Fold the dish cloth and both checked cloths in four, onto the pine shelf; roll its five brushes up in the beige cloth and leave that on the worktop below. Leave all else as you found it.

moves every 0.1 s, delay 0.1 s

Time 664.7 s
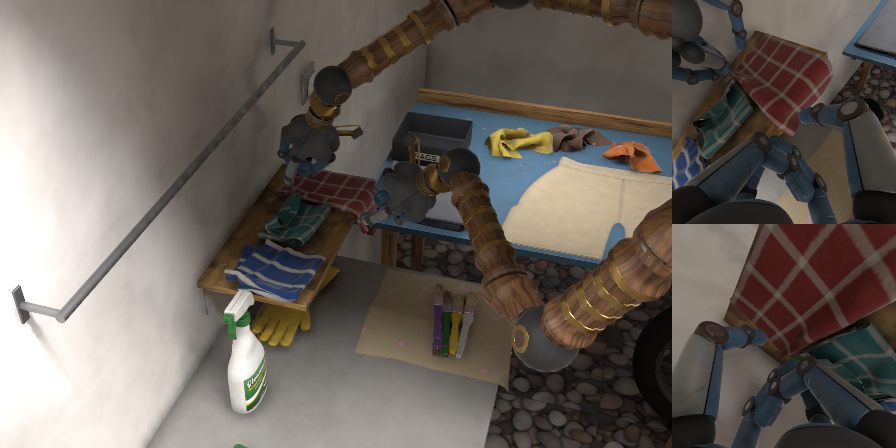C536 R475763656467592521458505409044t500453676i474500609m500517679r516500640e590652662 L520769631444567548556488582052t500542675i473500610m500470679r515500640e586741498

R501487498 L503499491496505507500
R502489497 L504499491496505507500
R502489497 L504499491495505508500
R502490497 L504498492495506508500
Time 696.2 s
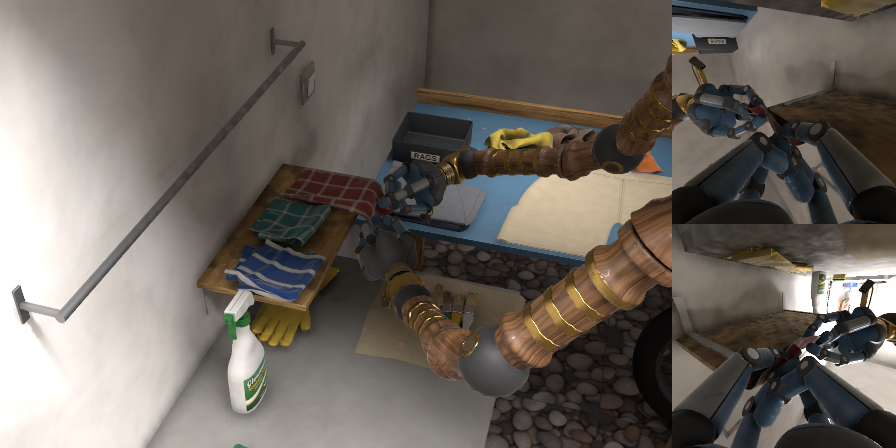C536 R526784657421502439541428444000t500496674i474500609m500515679r516500640e653737638 L520783633475501597427565480000t500508677i473500610m500488678r515500640e560732475

R510491497495501495500 L510494496502499488500
R510490496495501494500e513502498 L509492496502499487500
R509488496494501492500e515502498 L508490496501499487500
R509486497492502490500e516503497 L508488496501498486500
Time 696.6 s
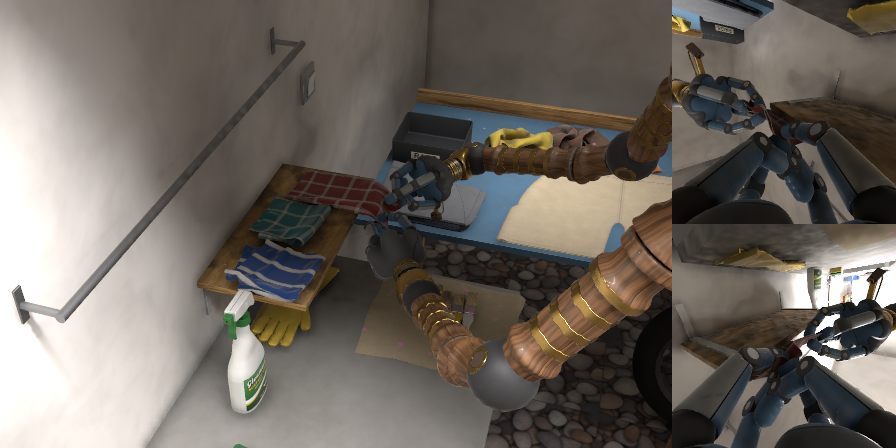C536 R530781656420504440534421449000t500496674i474500609m500515679r516500640e660739635 L523780632474504596441578481000t500507677i473500610m500488678r515500640e564735471

R508484496492502489500 L508485497500497486500
R507482496492502489500 L508482498500498486500
R506483497492502489500 L507481498500498486500
R505484497492502489500 L504481498500497487500
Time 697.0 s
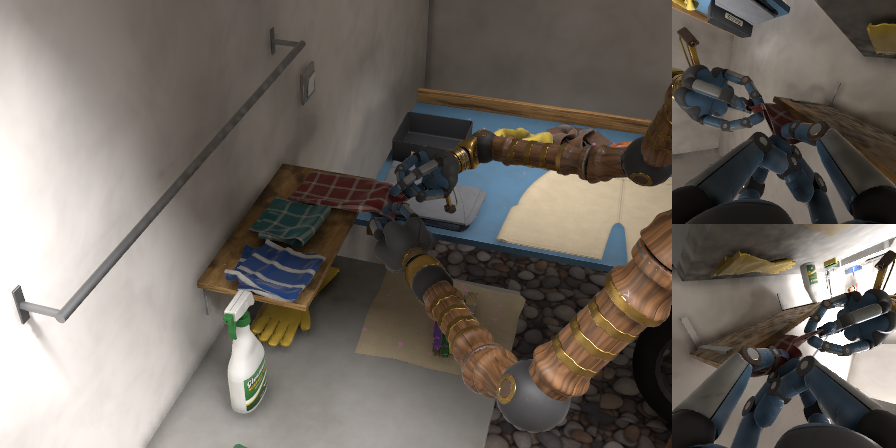C536 R533775655419510442519411458000t500496674i474500609m500515679r516500640e669741632 L526775632472510595460589479000t500507677i473500610m500488678r515500640e576743467

R503484497493503489500 L503483498500497487500e547515517
R501484499493504489500 L501485498499496487500e532508515
R498485499494504489500e510495508 L498486498498495487500
R496486498495505489500e508494510 L495487498498494488500
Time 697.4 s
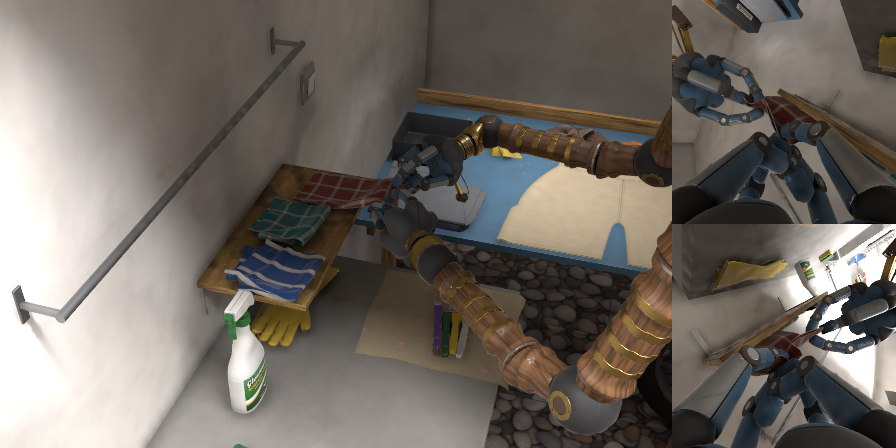C536 R535768655419518444501405469000t500496674i474500609m500515679r516500640e674741631 L527767632471517594480595476000t500507677i473500610m501488678r515500640e597750473

R495486500495505490500 L493487500498494489500
R494486500495504491500 L494487501498495489500
R493488501496504491500 L493488501498495490500
R493489501496504491500 L492489501498495491500
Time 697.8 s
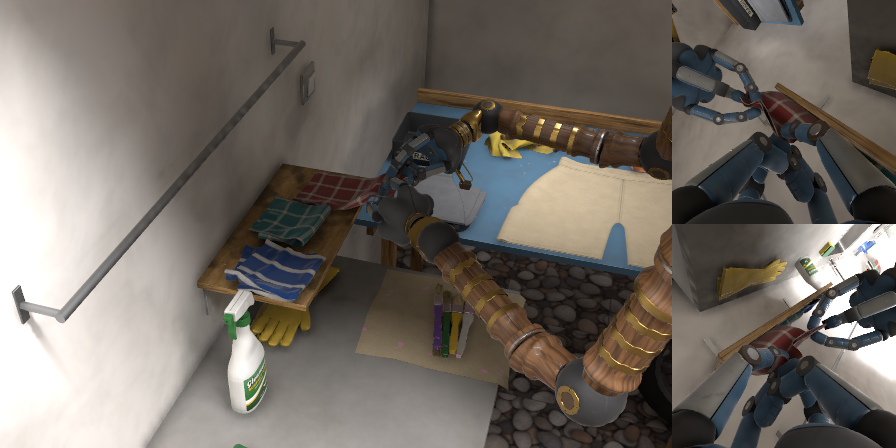C536 R532763655419526448483404477000t500496674i474500609m500515679r516500640e677738635 L524763632467526591500596472000t500507677i473500610m501488678r515500640e599750477

R493490501496504492500 L492489502498496491500
R493491501497504493500 L492490502498497492500
R493491500498503494500 L493492501499497493500
R494492500498503495500 L493493501499497494500
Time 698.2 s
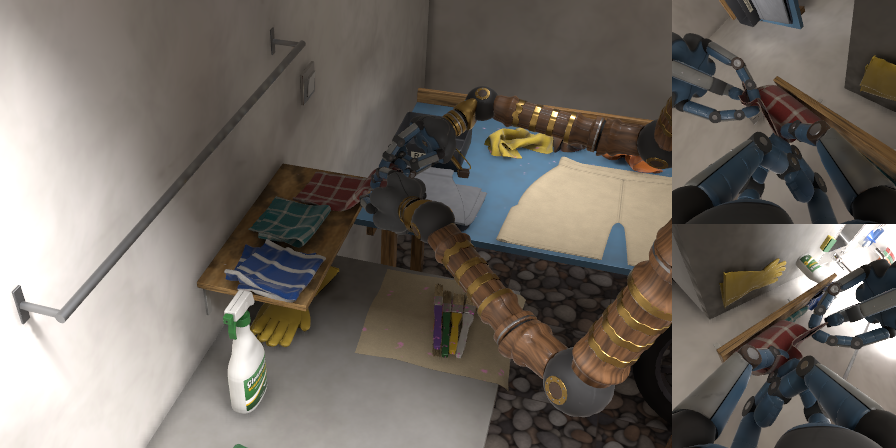C536 R528760657420534451470406485000t500496674i474500609m500515679r516500640e677735641 L520759633466534588515594469000t500507677i473500610m501488678r515500640e595749481

R496495500e498494510 L496495500
Re499496507
R501498499500500500500 L501498498500500500500
hold
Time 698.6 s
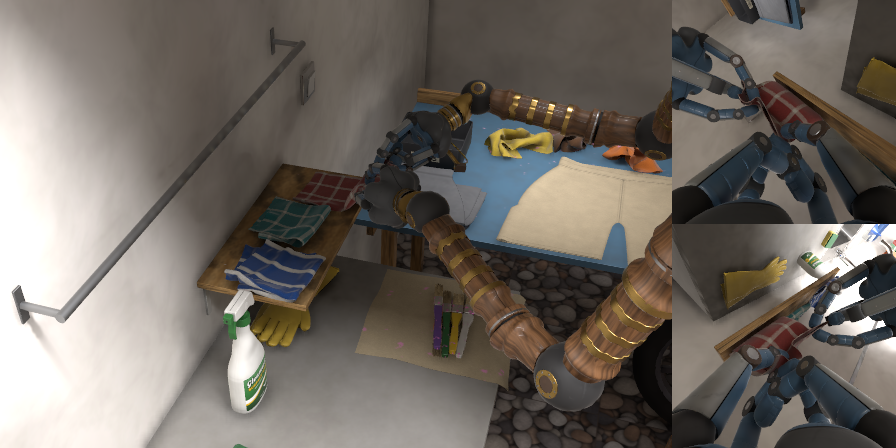C536 R526758657420537453465407487000t500496674i474500609m500515679r516500640e676732645 L518757634466537586521593469000t500507677i473500610m501488678r515500640e592748482

L501499498
hold
R499498499500501498500 L499498500499499498500
R496496500499502496500 L496496501499498496500
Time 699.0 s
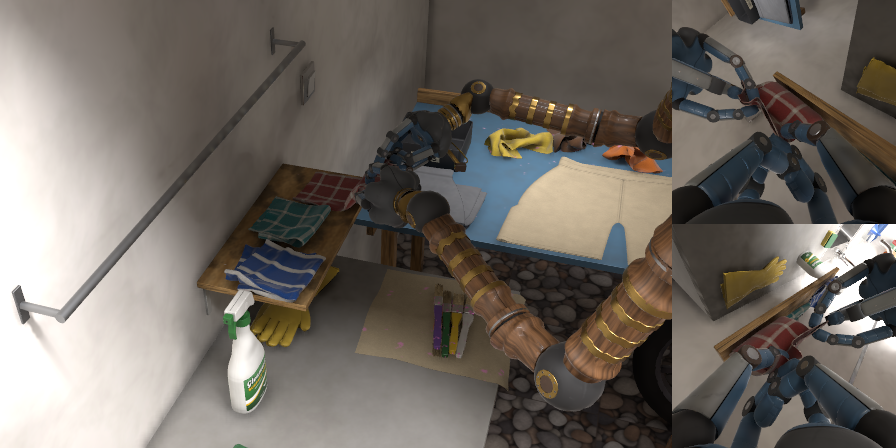C536 R526758657420537453464407488000t500496674i474500609m500515679r516500640e676732645 L518757634466537586521592469000t500507677i473500610m501488678r515500640e592748482

R494495501499503494500 L494495502498498495500
R493494502498503494500 L493496502497497494500
R492494502498503493500 L491494502497496493500
R491494502498504492500 L491495503497496492500
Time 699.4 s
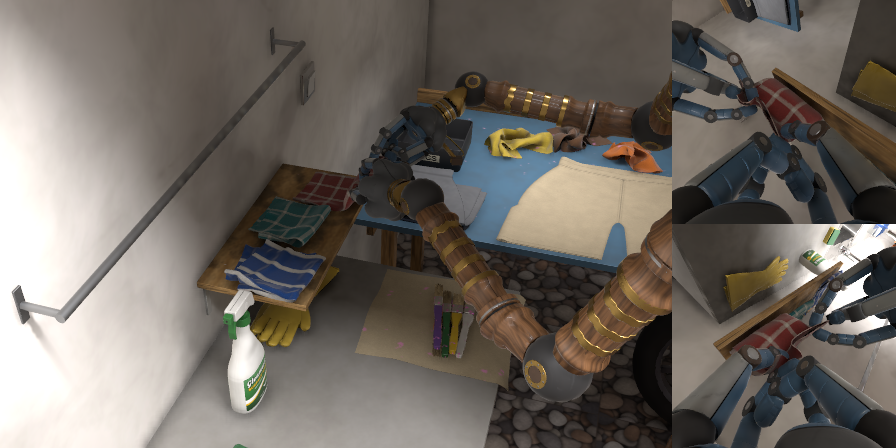C536 R523756658422543455456411492000t500496674i474500609m500515679r516500640e675729649 L515756636465543583530589466000t500507677i473500610m501488678r515500640e588746485

R490494503498505491500 L489494503497496491500
R488495502498505491500 L489495503497496491500
R487495502497505491500 L487496503497495491500
R487496503497505490500 L487497504496495490500
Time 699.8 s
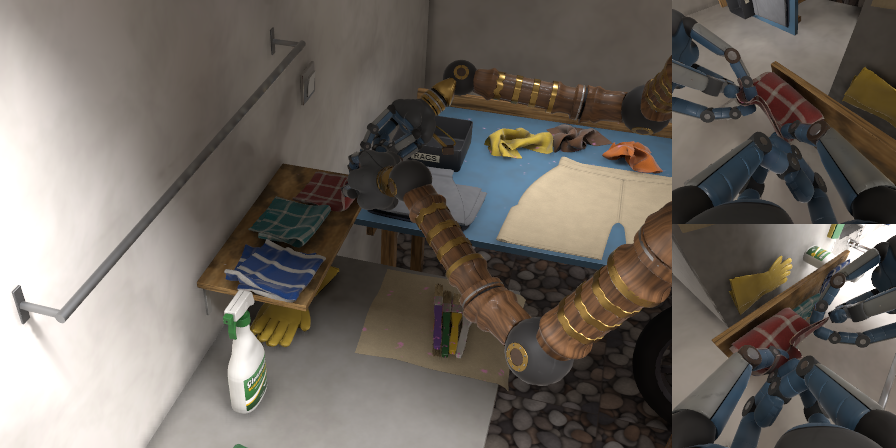C536 R517755660426552458443418499000t500496674i474500609m500515679r516500640e670723656 L510754638467552579544582465000t500507677i473500610m501488678r515500640e581742490

R487498503497505489500 L487498504496495489500
R487499503497506489500 L486499504496495489500
R487501503498506489500e477479516 L487501504496495489500
R487502503498505489500 L486502503496495489500
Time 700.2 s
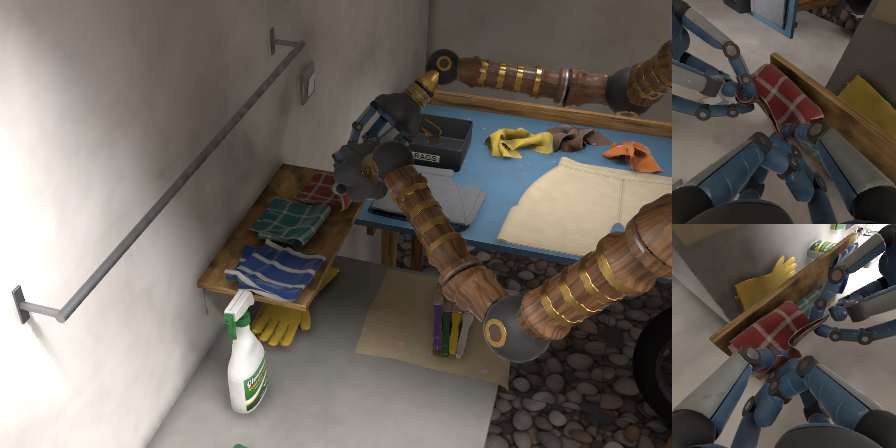C536 R512755662431560460432427507000t500496674i474500609m500515679r516500640e662716663 L504755640470560574558573464000t500507677i473500610m501488678r515500640e573736497

R487503502497505489500 L487504503496495489500
R486505502497506490500 L487505503496495490500
R486506502498505490500 L486505503496495490500
R487506502498505490500 L486506503496495490500
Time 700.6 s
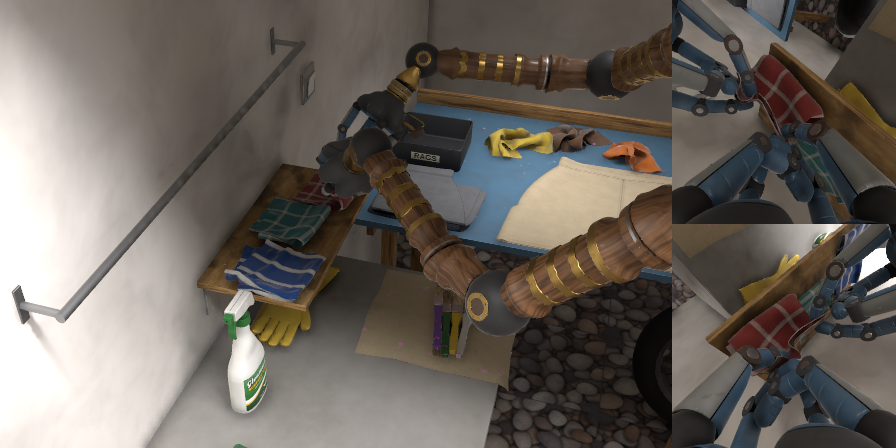C536 R506757664439569462422440517000t500496674i474500609m500515679r516500640e652708668 L498757642475569568572560466000t500507677i473500610m501488678r515500640e566728504

R487507503498505491500 L487507503496496491500
R487509503498504491500 L488509503497496492500
R487510502498504492500m500488493 L488510502497496493500
R488510502499504494500e471488499 L488510502497497494500
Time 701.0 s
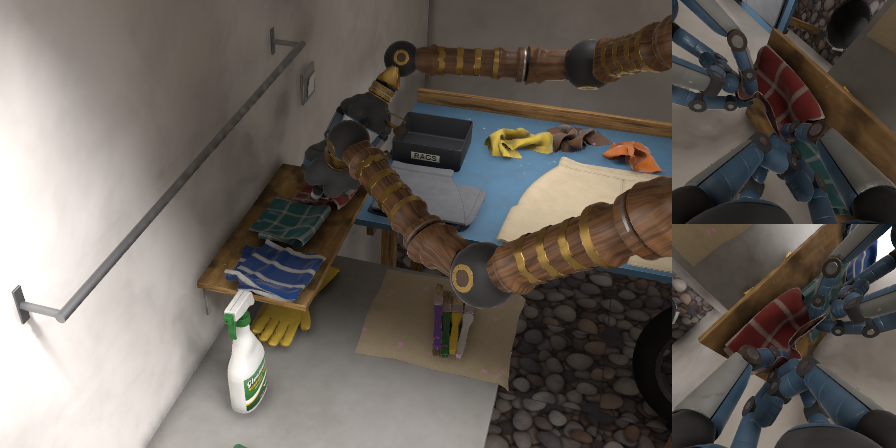C536 R499762667448577463415454525000t500496674i474500609m500515679r516500640e640702670 L491763645481577561583546468000t500507677i473500610m501488678r515500640e561720512

R491509502499503494500e474489498 L490509502498497494500
R492507501499502495500 L492508501499497495500
R495504500500502497500 L496504500
hold
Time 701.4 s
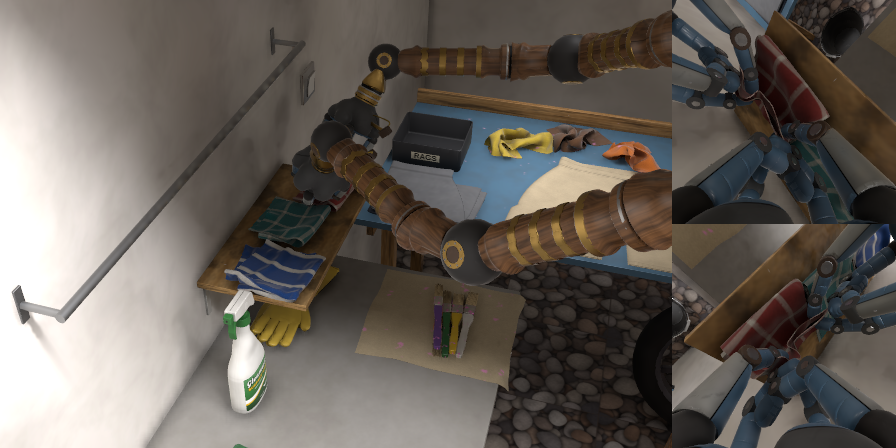C536 R495767668453580463412462529000t500496674i474500609m500515679r516500640e630699669 L487767646485580558588538470000t500507676i473500610m501488678r515500640e557713518

L501498497500500500500
hold
L501499498
Lt500501499m499498499
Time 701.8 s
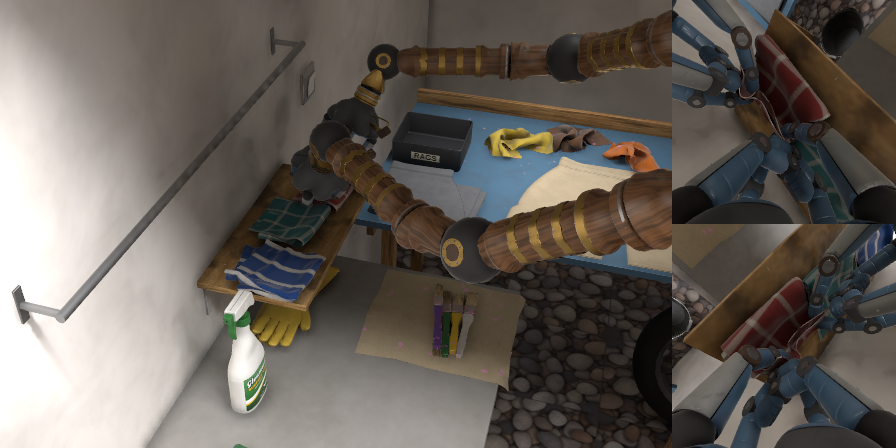C536 R494767668453580464412462530000t500496674i474500609m500515679r516500640e629698669 L486767646486580558588537470000t500507676i473500610m501488678r515500640e557712518

Lm499494501
hold
Lm499494500
Lm499494500
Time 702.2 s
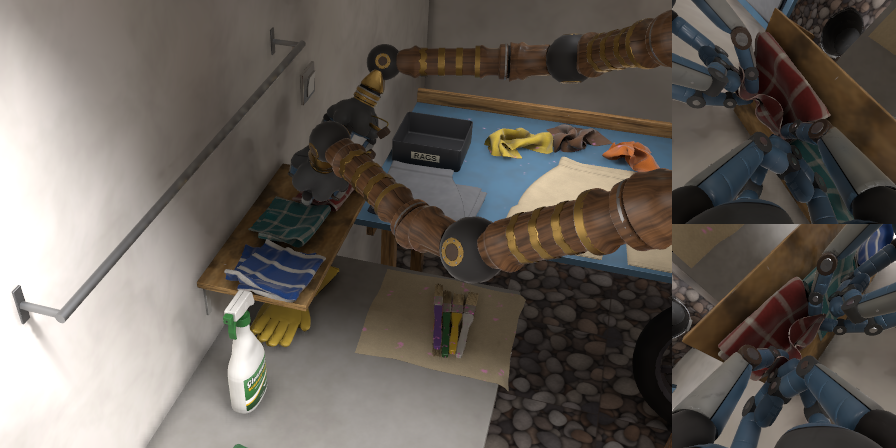C536 R494767668453580464412462530000t500496674i474500609m500515679r516500640e629698669 L486767646486580558588537470005t500508675i473500610m501483679r515500640e557712519

Lm500494500
Lm500494500
Lm500494500
Lm500494500
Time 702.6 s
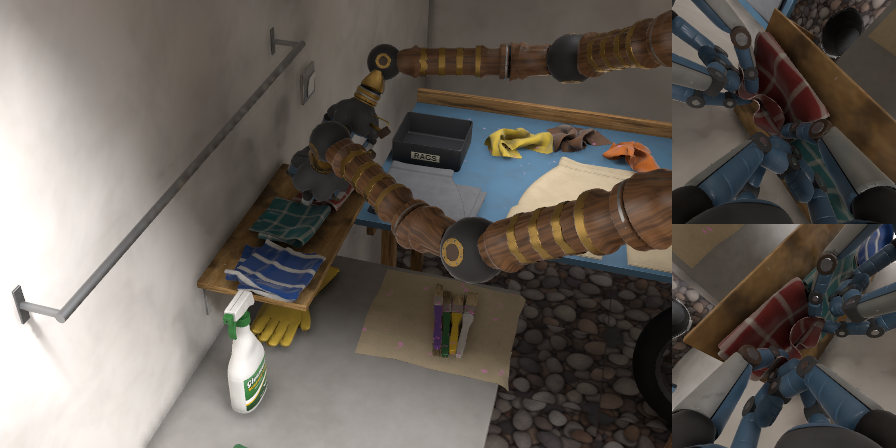C536 R494767668453580464412462530000t500496674i474500609m500515679r516500640e629698669 L486767646486580558588537470012t500508675i473500610m500476678r515500640e557712518

Lm500494500
Lm500494500
Lm500494499
Lm500494500
